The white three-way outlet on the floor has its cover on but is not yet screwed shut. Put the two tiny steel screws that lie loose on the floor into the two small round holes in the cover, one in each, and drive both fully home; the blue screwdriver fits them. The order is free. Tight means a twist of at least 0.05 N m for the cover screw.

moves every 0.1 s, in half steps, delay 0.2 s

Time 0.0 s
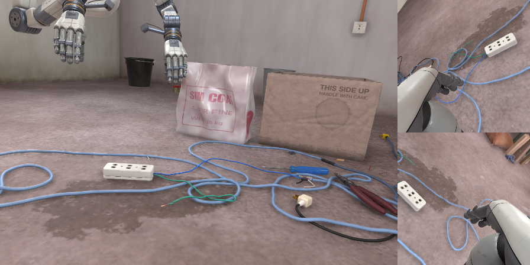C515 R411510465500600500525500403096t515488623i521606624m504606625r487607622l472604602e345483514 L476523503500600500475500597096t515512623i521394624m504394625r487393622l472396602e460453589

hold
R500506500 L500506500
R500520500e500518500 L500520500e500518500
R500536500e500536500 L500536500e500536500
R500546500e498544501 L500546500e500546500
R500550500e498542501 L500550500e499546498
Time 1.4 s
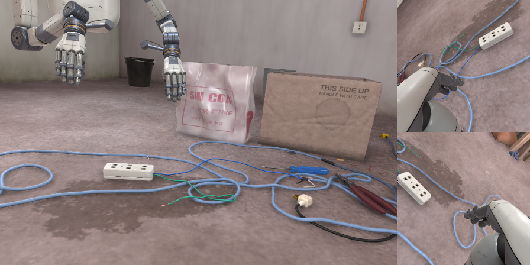C515 R411525465500600500525500403096t515488623i521606624m504606625r487607622l472604602e345498514 L476538503500600500475500597096t515512623i521394624m504394625r487393622l472396602e460468589

Lm500501500
Li498500500m500515500r500508501l500501501
Li496500500m500547485r500538496l502520507
Li495500500m501555465r502563471l505552498
Lm502542453r502554450l507563471
Li498500500m502518464r502527451l505542452
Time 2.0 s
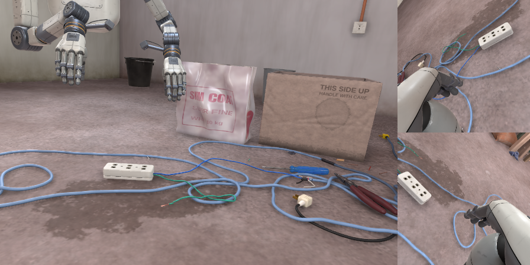C515 R411525465500600500525500403096t515488623i521606624m504606625r487607622l472604602e345498514 L476538503500600500475500597093t515512623i519394624m504414624r487406623l472400605e460468589

Lr501505472
Ll500500482
hold
R486502496500492500500e473498485 L499506482500502500500t500489501i500511501m500500499r500500499l501499498
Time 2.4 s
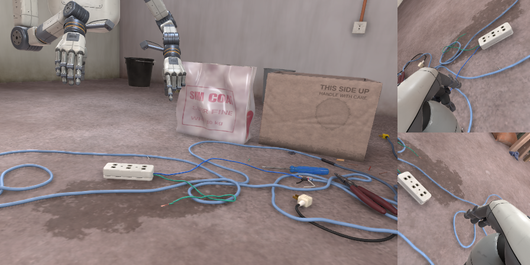C515 R411525465500600500525500403096t515488623i521606624m504606625r487607622l472604602e345498514 L476538503500600500475500597072t515512623i516395624m506456576r490460569l478462565e460468589

R463504491500478500500e431490462 L496514452500504500500
R446506484500468500500e405482461 L493520426500506500500t500486501i500513501
R438508484500464500500 L492524411500508500500t500493501r500500499l500500499
R445510482498462496500 L492526406500508500500t501478500i501522500m500500497r500500497l500500498
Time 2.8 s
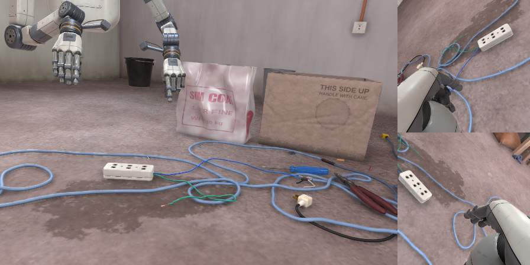C515 R408526464500600500532500405096t515488623i521606624m504606625r487607622l472604602e338497510 L475540498500600500477500597059t515504624i516404625m506456574r490460567l479461560e461472585

R457516480494464494500 L494526405500508500500t500492500i500507500m500500499r500500499l500500499
R473522476491468491500 L494526405500508500500t501480498i501518498m500500498r500499498l500500498
R488530475488470486500 L491526405497508499500t499509500i499489500m500500502r500500502l500500501
R498532471486470483500 L491526405497508499500
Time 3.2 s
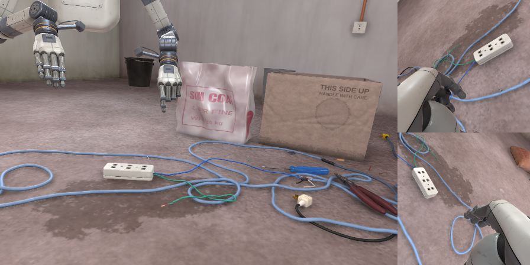C515 R396528460502600499557498418096t515488623i521606624m504606625r487607622l472604602e318491505 L474545478500600501483499598032t516486625i516421626m506456573r490460565l479461558e465484568

R502534471485470481500 L493526404498508501500t499514500r500500502
R505532472487472480500 L492524406498508501500
R505534472487472480500 L493524404497508499500
R505532472485472481500 L495528407500508500500
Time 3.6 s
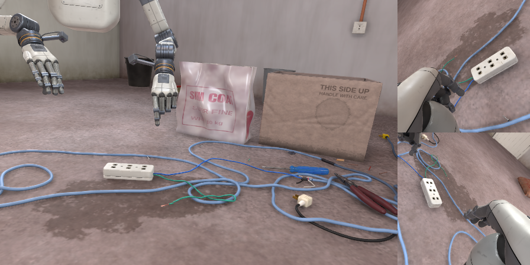C515 R395535454515598491573483433096t515488623i521606624m504606625r487607622l472604602e308485502 L472551458500600501489499599045t515494625i515411626m506456574r490460566l478461559e466491548

R505532472485472481500 L498536410500506500500
R505532472485472481500 L503542423
R503532469484472479500 L507544439497502499500
R501532470487472480500 L507534462
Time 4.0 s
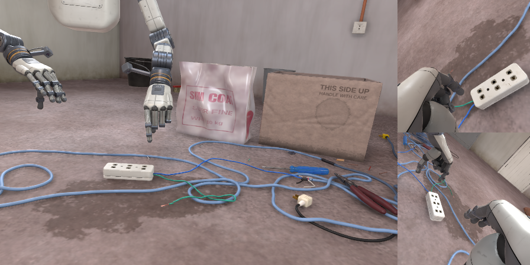C515 R397542448531594486581466453096t515488623i521606624m504606625r487607622l472604602e306479492 L471558437500600501495499600048t515496624i515411626m506456574r490460566l478461559e464491525

R501532470487472480500 L506516485
R503532473486472483500
R503534476487474484500
R503528480491478487500
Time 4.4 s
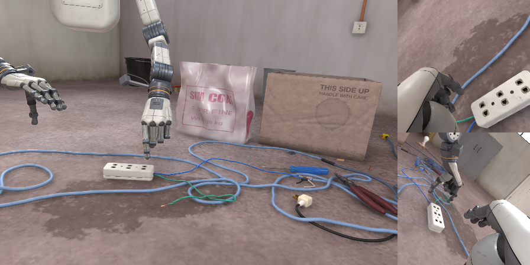C515 R398549441548586484583450475096t515488623i521606624m504606625r487607622l472604602e313474476 L472565428500600500496500600048t515496624i515411626m506456574r490460566l478461559e461487512

R501514490494488494500
L500500500
R497500499500500500500
hold
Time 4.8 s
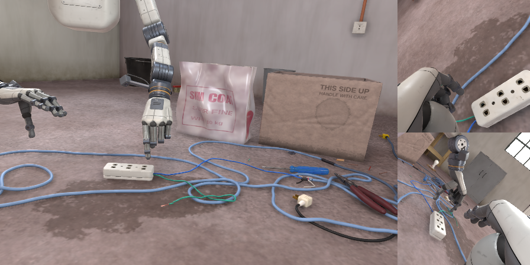C515 R399554437558580486580441492096t515488623i521606624m504606625r487607622l472604602e325477472 L472565428500600500496500600048t515496624i515411626m506456574r490460566l478461559e461487512

hold
L495522507493498499500t500510500i500490500
L491540516487498501500t500515499i500485498
L492544518488498500500
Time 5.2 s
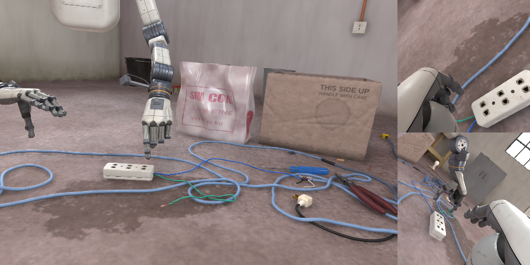C515 R399554437558580486580441492096t515488623i521606624m504606625r487607622l472604602e325477472 L472565428500600500496500600048t515496624i515411626m506456574r490460566l478461559e461487512

L496534509493498499500
L497528504496498500500
L500524500i500499500
L502522499
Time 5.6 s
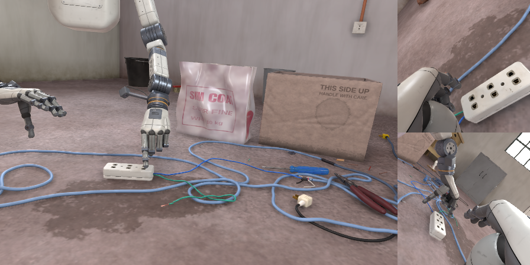C515 R399554437558580486580441492096t515488623i521606624m504606625r487607622l472604602e325477472 L470573431500600492494508600070t515511623i515396624m506456574r490460566l478461559e459489512

L502520499
hold
L500504500
hold
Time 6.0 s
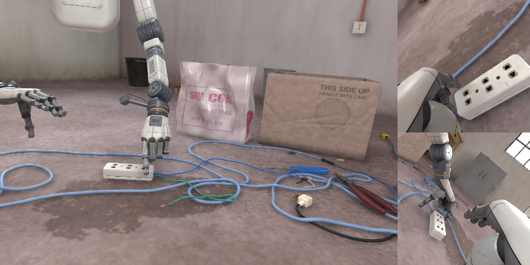C515 R399554437558580486580441492096t515488623i521606624m504606625r487607622l472604602e325477472 L471578431500600491493509599070t515511623i515395624m506456574r490460566l478461559e456486505

hold
hold
Lt500487501i500515501
Lt500485501i500517501
Lt500487500i500512501
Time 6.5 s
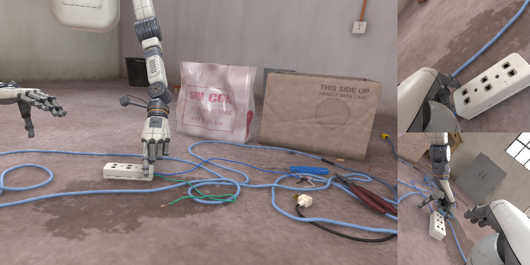C515 R398554437558580486580441492096t515488623i521606624m504606625r487607622l472604602e325477472 L470578431500600491494509599070t515511623i515395624m506456574r490460566l478461559e456485504

Lt500490499i500494500
Lt500487500
Lt500486500
Lt500488500
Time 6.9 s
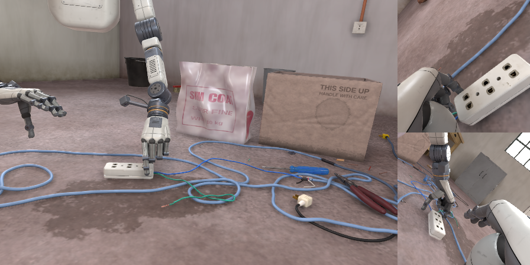C515 R399554437558580486580441492096t515488623i521606624m504606625r487607622l472604602e325477472 L470578431500600491494509599048t515495624i515408626m506456574r490460566l478461559e456485504

Lt500501500i500503500
Lt500499500i500509501m500500499r500500499l501500499
Lt500499500i500509500m500501500l501500500
Lt500499500i500511500m500501500
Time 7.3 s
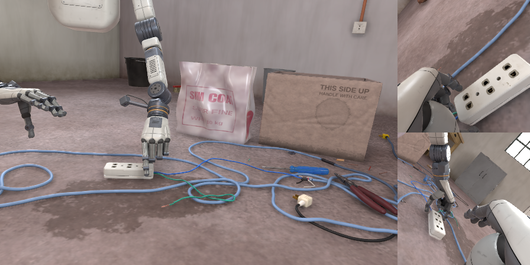C515 R399554437558580486580441492096t515488623i521606624m504606625r487607622l472604602e325477472 L470578431500600491494509599037t515482624i515402625m506456574r490460566l478461559e456485504

Lt500499500i500509499m500500501
Lt500499500i500497500
Li500494500
Lt500498500
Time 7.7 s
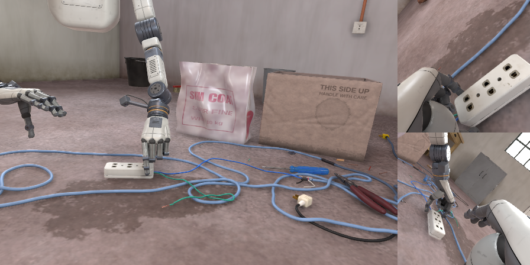C515 R399554437558580486580441492096t515488623i521606624m504606625r487607622l472604602e325477472 L470578431500600491494509599031t515482624i515415625m506457574r490460566l479461559e456485504

Lt500497500m500500499
hold
Lt500497499i500506500
Lt500499500i500503500
Li500512500
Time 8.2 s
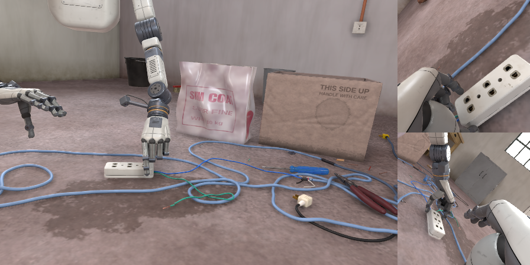C515 R399554437558580486580441492096t515488623i521606624m504606625r487607622l472604602e325477472 L470578431500600491494509599031t515479624i515409625m506456574r490460566l479461559e456485504

Li500512500
Li500511500
Lt500497499i500501500
Lt501489498i501504500m500500497r500500498l500500498
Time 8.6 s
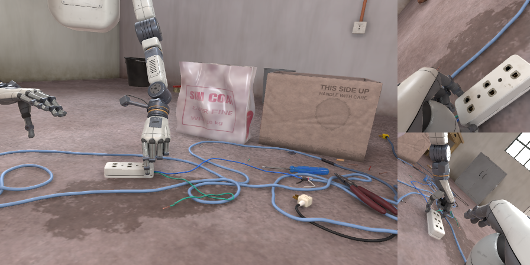C515 R399554437558580486580441492096t515488623i521606624m504606625r487607622l472604602e325477472 L470578431500600491494509599026t515479624i515418626m506456574r490460566l479461559e456485504

Lt501484497i501509499r500500497
Lt501486497i501511499m500500497l500500497
Lt501486497i501514498m500500497r500500497
Li501515498m500500497r500500497l501499498
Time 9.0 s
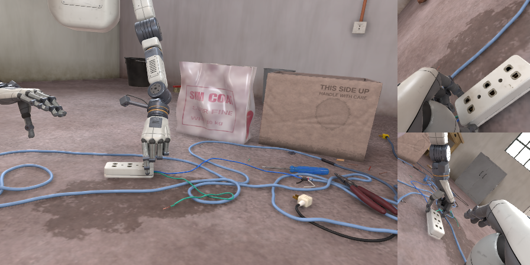C515 R399554437558580486580441492096t515488623i521606624m504606625r487607622l472604602e325477472 L470578431500600491494509599024t515477624i515418626m506456571r490460564l479461557e456485504

Lm500500497l501499498
Lm500500497r500500497l500499498
hold
Lm500500497r500499497l500500498
hold
Lm500499497l500499498
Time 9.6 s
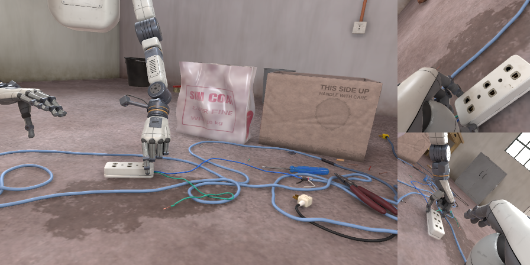C515 R399554437558580486580441492096t515488623i521606624m504606625r487607622l472604602e325477472 L470578431500600491494509599024t515477624i515419625m506456566r490460559l479459554e456485504

hold
Lr499499499
hold
hold
Lr500499499l500500499
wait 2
L504492498
L502484499
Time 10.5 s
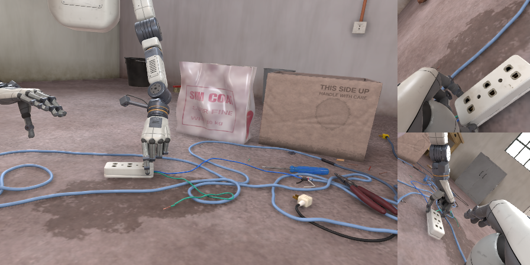C515 R399554437558580486580441492096t515488623i521606624m504606625r487607622l472604602e325477472 L470578431500600491494509599025t515477624i515419625m506455563r490458556l478458551e456485504

L499482503
L499478503
L504470500e521508534
L506472499
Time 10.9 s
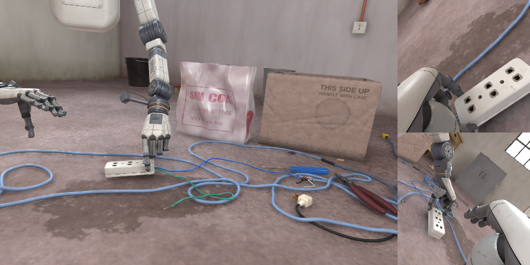C515 R399554437558580486580441492096t515488623i521606624m504606625r487607622l472604602e325477472 L471575431501600491494509599025t515477624i515419625m506455563r490458556l478458551e459487509

L503486501
hold
hold
hold
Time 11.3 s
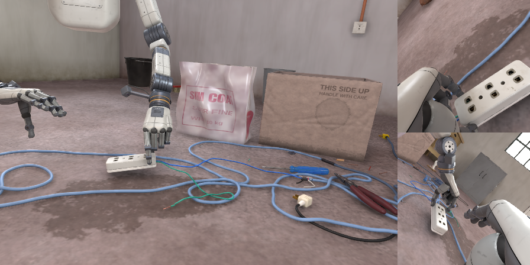C515 R399554437558580486580441492096t515488623i521606624m504606625r487607622l472604602e325477472 L472571431501600491494509599025t515477624i515419625m506455563r490458556l478458551e462488515

L517490506503496501500t500488498i502512499r500499500
L535478515504492500500t500490498i502510499
L545474519504490500500t500492499i501508500
L545476519505490502500t501493499i500507500
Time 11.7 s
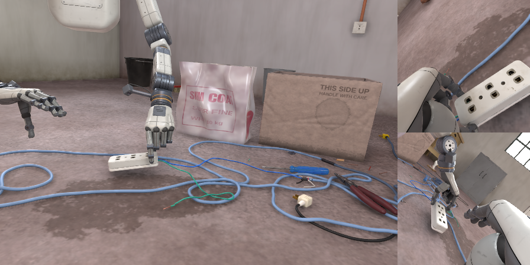C515 R399554437558580486580441492096t515488623i521606624m504606625r487607622l472604602e325477472 L474569432500600492492508599025t514477624i515419625m506455563r490457556l478458551e462489515

L543478520507492501500t501494499i500506500m500500501r500500501l501500501
L545476519507492501500t501495499i500505499r500501501
L542476518505490502500m500500502r500501502l501501502
L539478517505490502500m500500502
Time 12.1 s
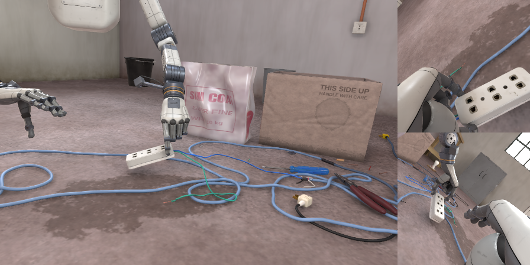C515 R398554437558580486580441492096t515488623i521606624m504606625r487607622l472604602e325477472 L484564437501600497485503599026t514477624i515418626m506455563r490457556l478458551e467488521

L522488511t501495499i500504500r500501502l500501502
Lt501496499m500501502
hold
Lr500500501
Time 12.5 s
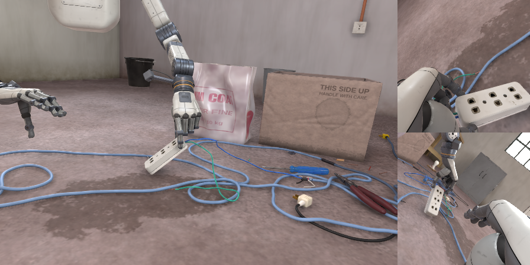C515 R398554437558580486580441492096t515488623i521606624m504606625r487607622l472604602e325477472 L490561440500600500480500598026t514477624i515418625m506455565r490458559l478460553e471487523

Lm500500501l501500501
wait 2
L489492497
L479482495
L474480494
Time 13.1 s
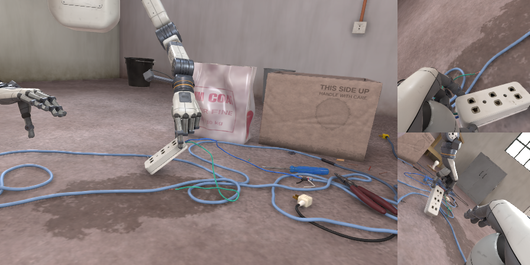C515 R399554437558580486580441492096t515488623i521606624m504606625r487607622l472604602e325477472 L490560439500600500480500598026t515478624i515418625m506456567r490458560l479460554e471487523

L472482495
L470484496
L469484494
L469488494
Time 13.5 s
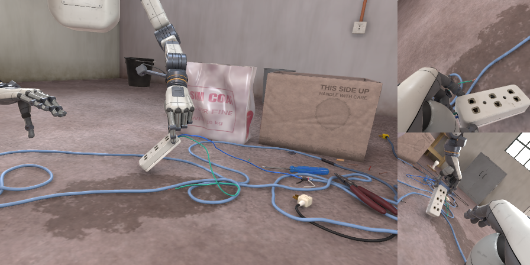C515 R399554437558580486580441492096t515488623i521606624m504606625r487607622l472604602e325477472 L484556438500600500480500598026t515478624i515418625m506456567r490458560l479460554e469488525

L469490494
L468490492
L468492492
L468494492
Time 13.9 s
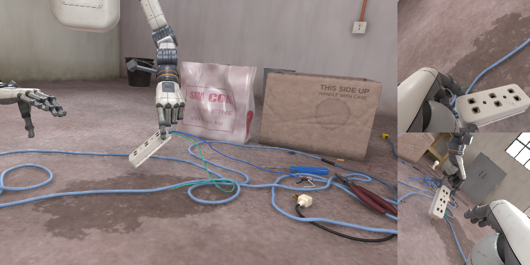C515 R399554437558580486580441492096t515488623i521606624m504606625r487607622l472604602e325477472 L478554437500600500480500598026t515478624i515418625m506456567r490458560l479460554e467489526

L467496493
L468498495
L469500494
L482502496
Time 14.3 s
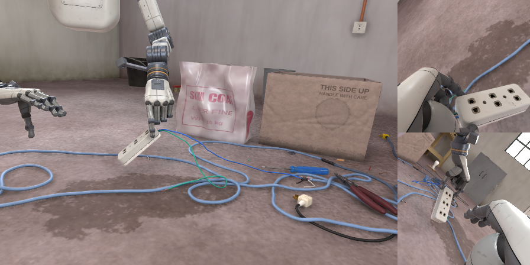C515 R399554437558580486580441492096t515488623i521606624m504606625r487607622l472604602e325477472 L471553435500600500480500598026t515478624i515418625m506456567r490458560l479460554e464491526

hold
hold
hold
L500498500t502490498i501510499m500500501r500500501
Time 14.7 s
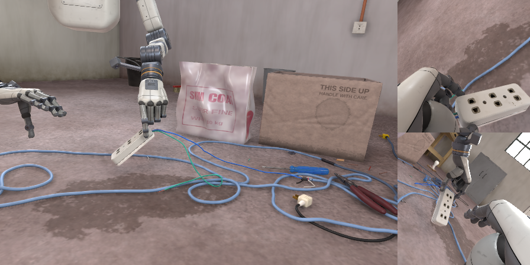C515 R399554437558580486580441492096t515488623i521606624m504606625r487607622l472604602e325477472 L467553435500600500480500598026t515478624i515418625m506456567r490458560l479460554e461492525

L500496500t502483496i501517498m500500499r500500499
L500492500t502477494i502523496m500499498r500499498l500499498
L503484501m500500497
L505478502i502523496m500500497r500499497
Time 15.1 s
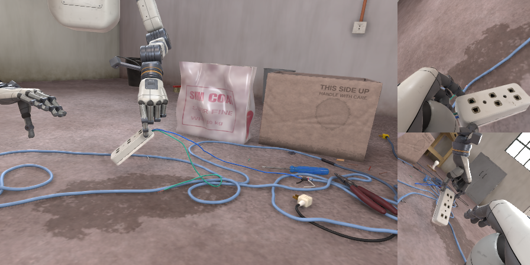C515 R399554437558580486580441492096t515488623i521606624m504606625r487607622l472604602e325477472 L467553435500600500480500598024t515477624i515419625m506456567r490458560l479460554e461492525

L504484503t502478494m500499497l500499498
hold
hold
hold
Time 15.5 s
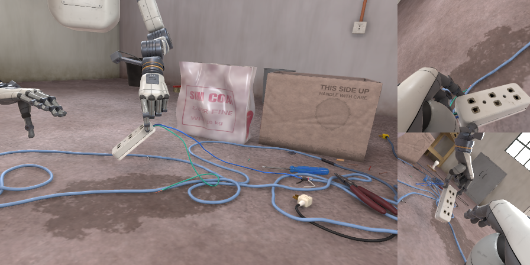C515 R399554437558580486580441492096t515488623i521606624m504606625r487607622l472604602e325477472 L468549435500600500480500598024t515476624i514419625m506455563r490457557l478458552e463491526

L508500502503500485500t502482496i503519498r499500499
L515502506505500472500t501485496i502516498
L516504507507500467500t501487497i502514499
L517504506507500467500t501488498i501513499
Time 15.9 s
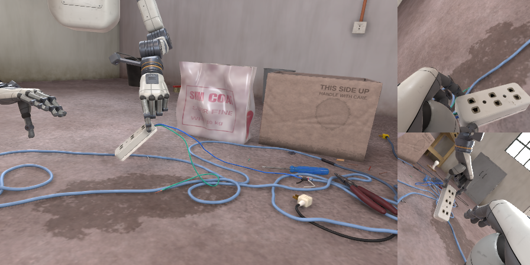C515 R399554437558580486580441492096t515488623i521606624m504606625r487607622l472604602e325477472 L469549436507600501480500598025t515476624i515419625m506455563r490457556l478458551e462492526

L517504506507500467500t501489498i501511499
L518504508507500467500t501490498
L516504507507500467500t501490498i501510499
L516504507507500467500t501491498
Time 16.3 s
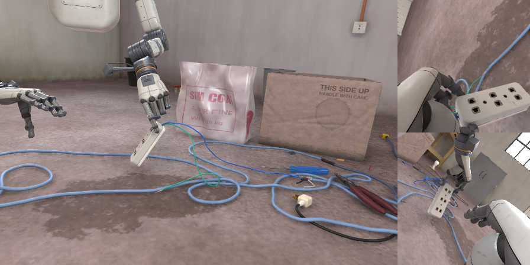C515 R399554437558580486580441492096t515488623i521606624m504606625r487607622l472604602e325477472 L474550437532595507480500598025t515477624i515419625m506455563r490457556l478458551e459493525

L515506506504500470500
L512510505505500477500i500509499
L507516505504500486500
L504516503502500495500
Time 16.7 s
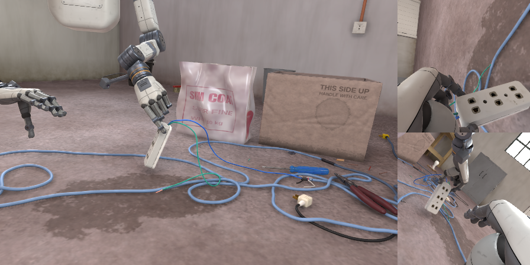C515 R399554437558580486580441492096t515488623i521606624m504606625r487607622l472604602e325477472 L478551439553584511480500598026t515477624i516419625m506455563r490457556l478458551e456494524

L501512502
hold
hold
Lt501492499
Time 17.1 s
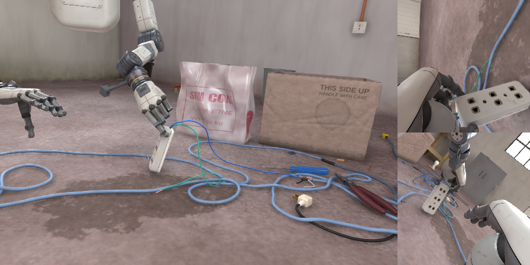C515 R399554437558580486580441492096t515488623i521606624m504606625r487607622l472604602e325477472 L479554440556582512480500598025t515477624i515419625m506455563r490457556l478458551e454494523

L497500499498500505500
L495500498497500515500
L492500498495500523500
L490500499494500526500
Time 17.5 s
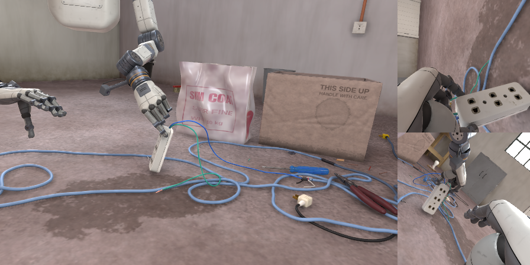C515 R398554437558580486580441492096t515488623i521606624m504606625r487607622l472604602e325477472 L479554439554584511480500598026t515477624i515419625m506455563r490457556l478458551e455494523

L488500500495500528500
L490502499495500528500
L492502498495500528500
L498502501495500528500
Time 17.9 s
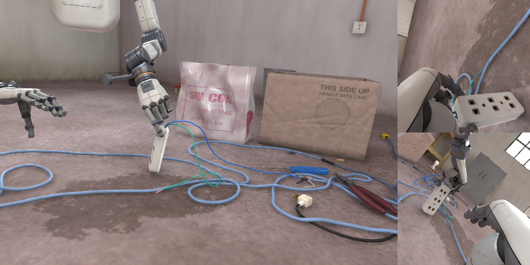C515 R399554437558580486580441492096t515488623i521606624m504606625r487607622l472604602e325477472 L476553439536593507480500598026t514477624i515419625m506455563r490457556l478458551e457493525

L502502504495500528500
L504502503495500528500
L504502503496500523500
L504502503498500513500
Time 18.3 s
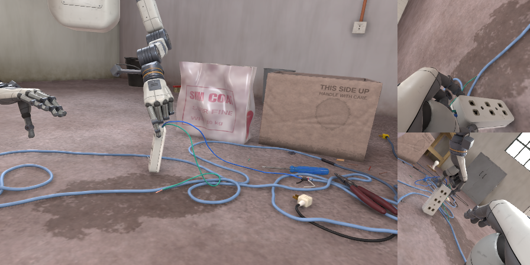C515 R399554437558580486580441492096t515488623i521606624m504606625r487607622l472604602e325477472 L475553438517599503480500598026t514477624i515419625m506455563r490457556l478458551e461492527

hold
hold
hold
Lt502484497i501515499m500501501r500500501
Lt503476493i502523496l500501501
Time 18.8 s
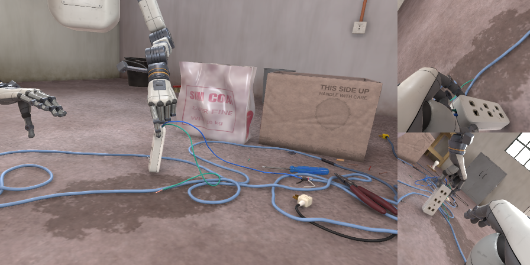C515 R399554437558580486580441492096t515488623i521606624m504606625r487607622l472604602e325477472 L475553438509600501480500598026t514477624i515419625m506455563r490457556l478458551e464491528

L500502500t503474492i503526495
L500498500t503474492i503527495r500500499
L503490501m500499499l501499499
L518466504r500499499e525490509
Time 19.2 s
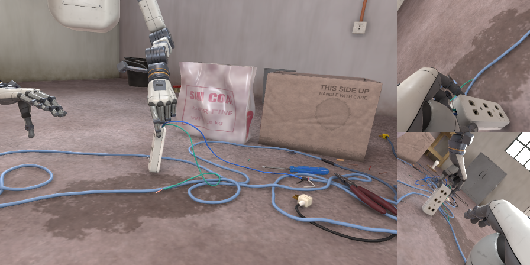C515 R399554437558580486580441492096t515488623i521606624m504606625r487607622l472604602e325477472 L475554438509600502480500598023t515475624i514419625m506456564r490457557l478459552e464491528

L537444509498498501500
L552446515495488503500
L558460518491478505500
L557478517489472504500
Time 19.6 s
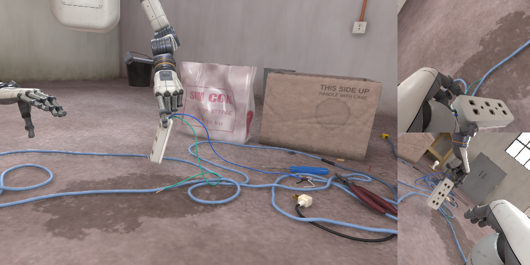C515 R399554437558580486580441492096t515488623i521606624m504606625r487607622l472604602e325477472 L480545440508600501478501598024t515476624i514419625m506455563r490457556l478458551e469489530

L551496518489468504500
L548504517487466505500
L548502517487466505500
L546502518487468505500
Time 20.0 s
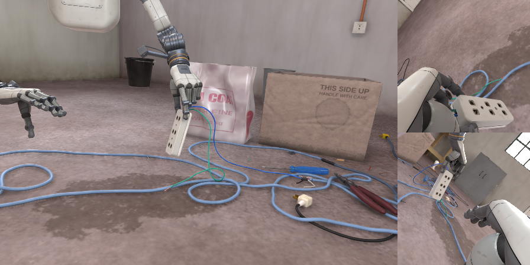C515 R398554437558580486580441492096t515488623i521606624m504606625r487607622l472604602e325477472 L492542444505600494457508590024t515476624i514419625m506455563r490457556l478458551e470489535

L549504519487468505500
L548504517486466503500
L546502518486466503500
L546504518487468505500
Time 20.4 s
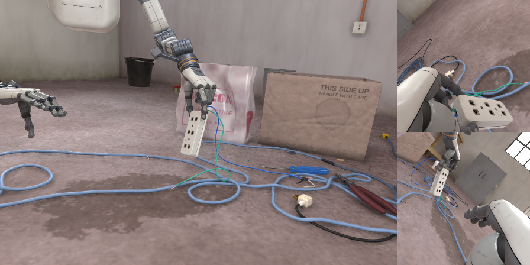C515 R398554437558580486580441492096t515488623i521606624m504606625r487607622l472604602e325477472 L502543447503599484436514576024t515476624i514419625m506455563r490457556l478458551e467491538

L546504518487468505500
L548502517487466505500
L546502518487468505500
L545502516486468503500
